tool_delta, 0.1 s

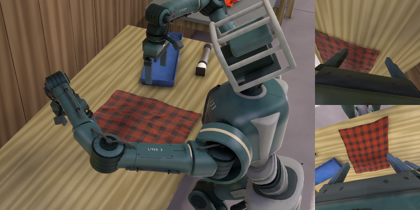R 12 820 1224, 0 100 0, -40 0 -92, 110. L -246 967 1113, 20 96 20, -92 12 37, 110. Base. Camera 1093, 1 62 79, 100 -2 0

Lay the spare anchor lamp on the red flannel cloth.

R500500500 L487512500496512503500 B500500500
